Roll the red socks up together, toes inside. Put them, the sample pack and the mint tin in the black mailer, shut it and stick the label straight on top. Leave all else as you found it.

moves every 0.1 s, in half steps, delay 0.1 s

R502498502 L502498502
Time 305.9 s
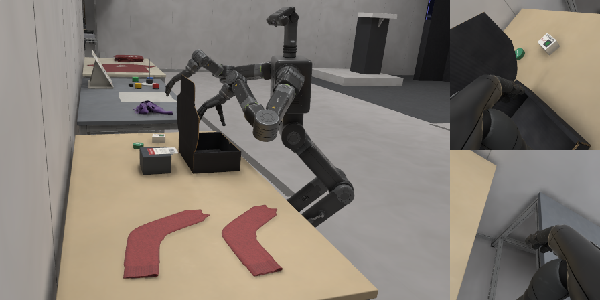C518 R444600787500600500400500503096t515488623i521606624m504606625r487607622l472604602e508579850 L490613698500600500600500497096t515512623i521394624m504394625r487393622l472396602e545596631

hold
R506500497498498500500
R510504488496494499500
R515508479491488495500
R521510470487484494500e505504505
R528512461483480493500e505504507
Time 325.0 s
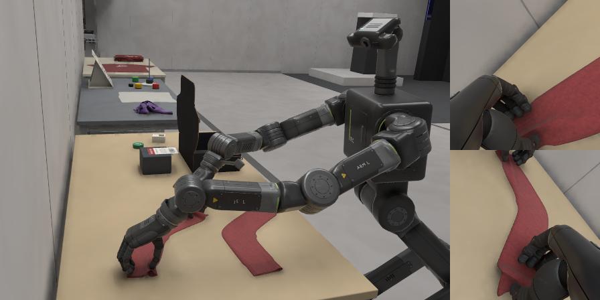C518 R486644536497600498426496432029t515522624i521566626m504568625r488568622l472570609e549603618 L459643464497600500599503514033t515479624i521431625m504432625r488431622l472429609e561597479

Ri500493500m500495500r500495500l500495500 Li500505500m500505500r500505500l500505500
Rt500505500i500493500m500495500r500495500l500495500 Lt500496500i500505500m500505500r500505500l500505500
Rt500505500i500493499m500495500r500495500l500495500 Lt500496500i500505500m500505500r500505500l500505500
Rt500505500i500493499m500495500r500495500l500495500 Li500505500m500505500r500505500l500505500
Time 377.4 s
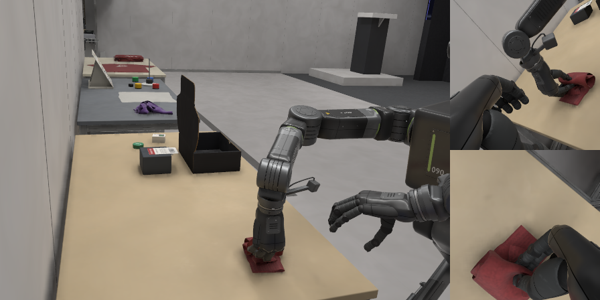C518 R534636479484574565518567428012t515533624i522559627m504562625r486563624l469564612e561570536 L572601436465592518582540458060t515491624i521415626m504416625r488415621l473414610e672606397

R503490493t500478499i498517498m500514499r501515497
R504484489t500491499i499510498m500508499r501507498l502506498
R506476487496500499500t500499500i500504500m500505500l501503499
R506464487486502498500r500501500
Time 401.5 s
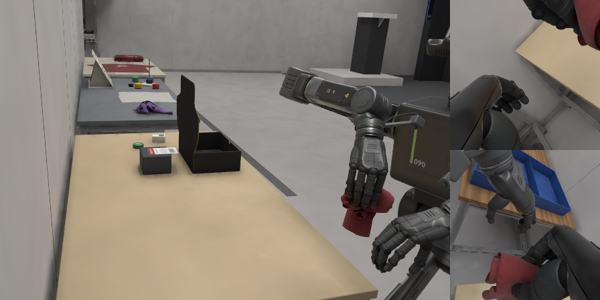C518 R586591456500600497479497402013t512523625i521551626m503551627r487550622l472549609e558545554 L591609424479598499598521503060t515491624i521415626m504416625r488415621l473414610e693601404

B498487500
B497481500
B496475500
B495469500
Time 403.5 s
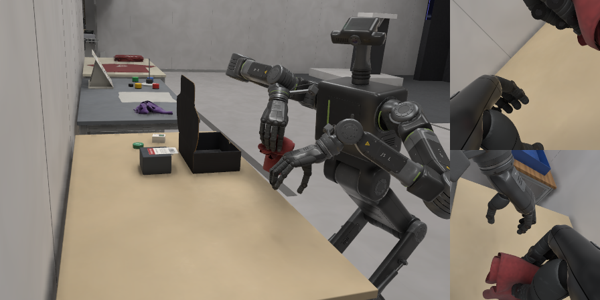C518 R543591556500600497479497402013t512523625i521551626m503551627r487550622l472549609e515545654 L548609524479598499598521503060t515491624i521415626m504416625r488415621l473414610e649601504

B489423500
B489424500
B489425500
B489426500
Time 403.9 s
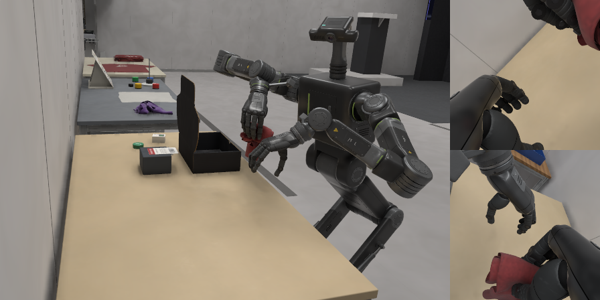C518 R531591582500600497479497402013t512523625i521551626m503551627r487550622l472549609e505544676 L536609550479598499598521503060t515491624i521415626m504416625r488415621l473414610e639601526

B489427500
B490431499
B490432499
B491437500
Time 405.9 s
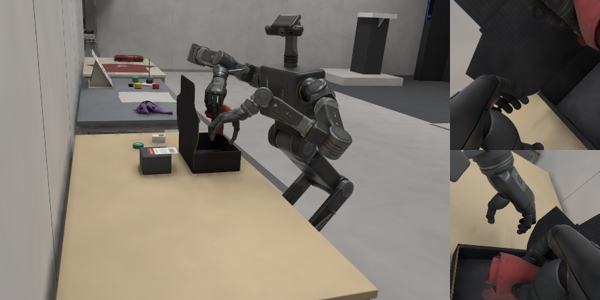C518 R499591657500600497479497402013t512523625i521551626m503551627r487550622l472549609e471545755 L504609625479598499598521503060t515491624i521415626m504416625r488415621l473414610e605601604

hold
R495508495 L505496495
R489520482 L512496484
R478542465 L523498466
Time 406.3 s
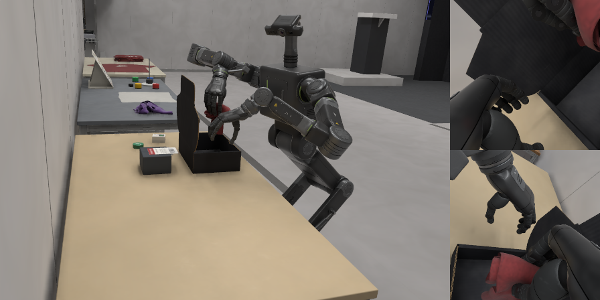C518 R498592656500600497479497402013t512523625i521551626m503551627r487550622l472549609e471545755 L504609624479598499598521503060t515491624i521415626m504416625r488415621l473414610e605601604

R468556455 L531500452
R468572455 L537498441
R474580464 L539496439
R487586480e499544480 L536496445
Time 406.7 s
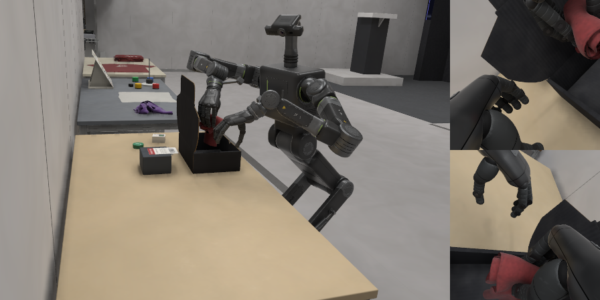C518 R493604648500600497479497402013t512523625i521551626m503551627r487550622l472549609e471552748 L510609614479598499598521503060t515491624i521415626m504416625r488415621l473414610e614598604

R495586493e498544486 L529496457
R501584504e495542497 L520496472
R502582512e494546501 L512498488
R503574518e495540505
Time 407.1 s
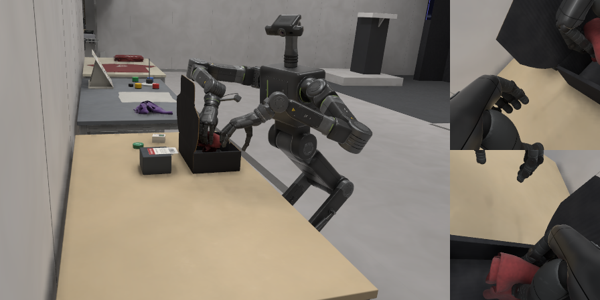C518 R491623646500600497479497402013t512523625i521551626m503551627r487550622l472549609e470563746 L515609606479598499598521503060t515491624i521415626m504416625r488415621l473414610e622594604

R504568524498500500500
R506560525 L500498502
R506550523
R505538519
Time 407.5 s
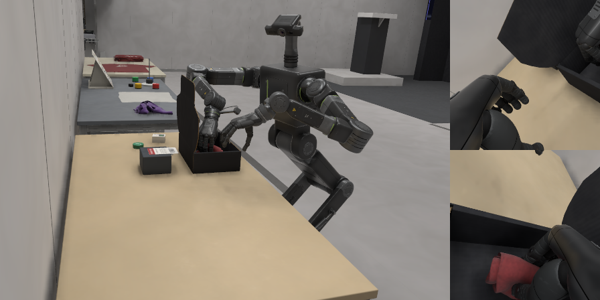C518 R492634650500600496479496402013t512523625i521551626m503551627r487550622l472549609e469568747 L515609606479598499598521503060t515491624i521415626m504416625r488415621l473414610e622594604

R502528514
R501518508
R501510506
R501504504
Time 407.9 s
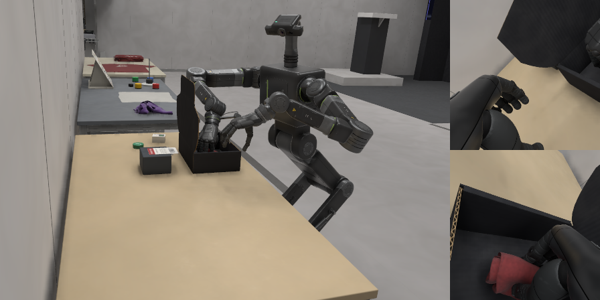C518 R493639652499600496479496402013t512523625i521551626m503551627r487550622l472549609e469573749 L515609606479598499598521503060t515491624i521415626m504416625r488415621l473414610e622594604

hold
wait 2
Rt504523495i500492497m501496498r500501500l499504501
Rt503505500i501513503m500516502r499516503l495517503
Rt503483500i501536502m500539501r499535502l497537501
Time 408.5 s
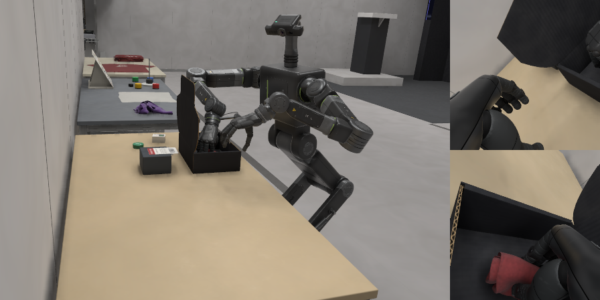C518 R493640652499600496479496402014t512522625i521551626m503551627r487550622l472550610e469573749 L515609606479598499598521503060t515491624i521415626m504416625r488415621l473414610e622594604

Rt503475499i499541499m501540499r500540499l501539497
Rt502473498i498531497m501525497r502529496l503525495
Rt501485498i499510497m501512497r502513497l502511496
Rt500496499i500506498r501505499l502507497
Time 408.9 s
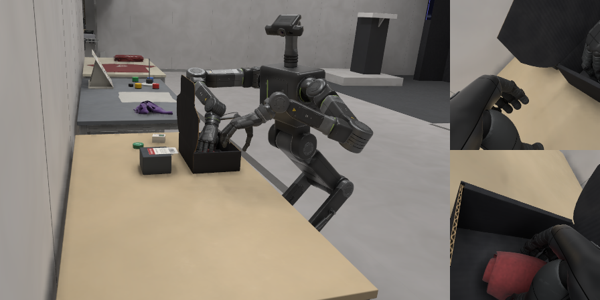C518 R493640652500600497479497402076t515501625i521590627m504592627r487592623l471590609e469573749 L515609606479598499598521503060t515491624i521415626m504416625r488415621l473414610e622594604

Rt500502500r500502500l502503499
R501496504
R501494504i500501500l500501500
R500494502
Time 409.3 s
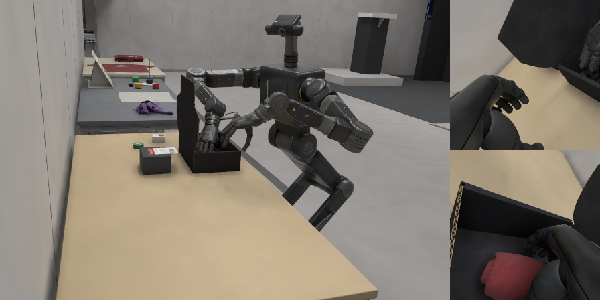C518 R493640652500600496479496402084t515497624i521596625m504596625r488596622l472596607e468573749 L515609606479598499598521503060t515491624i521415626m504416625r488415621l473414610e622594604

R500492502
hold
R500492502
R500494502
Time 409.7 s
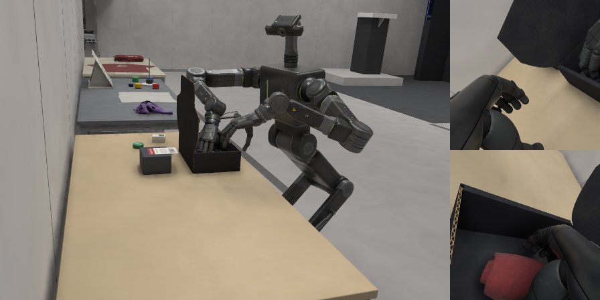C518 R493639652500600496479496402084t515498624i521596626m504596625r487596622l472596607e468573749 L515609606479598499598521503060t515491624i521415626m504416625r488415621l473414610e622594604

R500492502
hold
R500494502
R500494502
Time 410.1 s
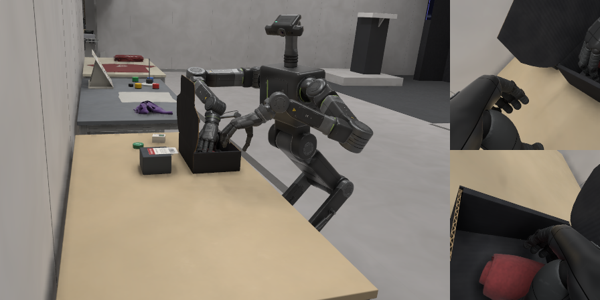C518 R493638652500600496479496402084t515498624i521596626m504596625r487596622l472596607e468572749 L515609606479598499598521503060t515491624i521415626m504416625r488415621l473414610e622594604

R500492502
R500484502
R501472504e500478500
R501452504e500464500
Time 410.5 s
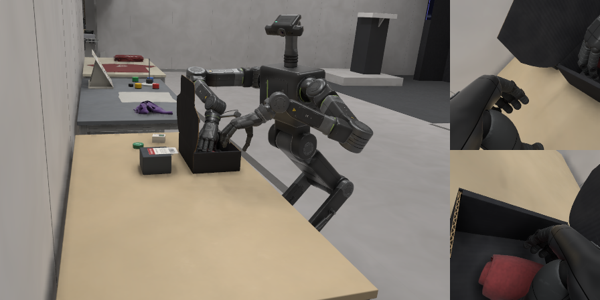C518 R493636652500600496479496402084t515498624i521596626m504596625r487596622l472596607e468570749 L515609606479598499598521503060t515491624i521415626m504416625r488415621l473414610e622594604

R501430504e499452506
R499408504e501444508
R500394510
R497398529
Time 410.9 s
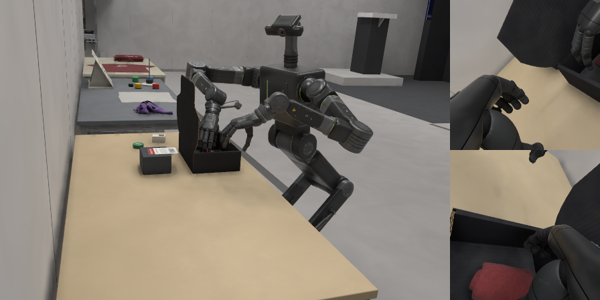C518 R492625652500600496479496402084t515498624i521596626m504596625r487596622l472596607e468563750 L515609606479598499598521503060t515491624i521415626m504416625r488415621l473414610e622594604

R493414554
R487432581
R482448602500498500500e489470603
R481458617
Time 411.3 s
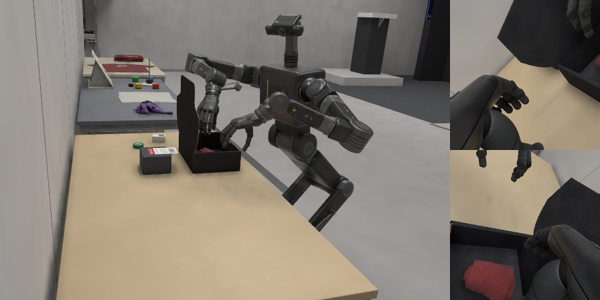C518 R491608660499600496479496402084t515498624i521596626m504596625r487597622l472596607e467554760 L515609605479598499598521503060t515491624i521415626m504416625r488415621l473414610e622594604

R481462621500498500500
R483462620500498500500
R481462621500498500500
R479462621500498500500e528502631
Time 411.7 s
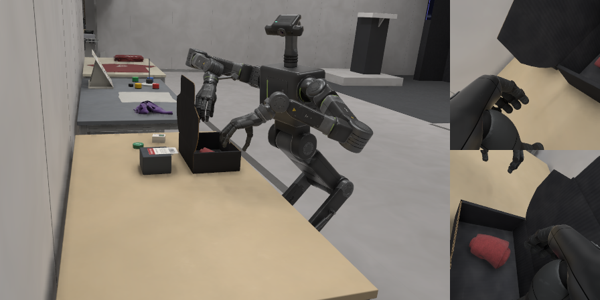C518 R488601682499600495480495402084t515498624i521596626m504596625r487597622l472596607e467552783 L515609606479598499598521503060t515491624i521415626m504416625r488415621l473414610e622594604

R479462621e538504632
R481462621500498500500
R481464619
R480474615500496498500
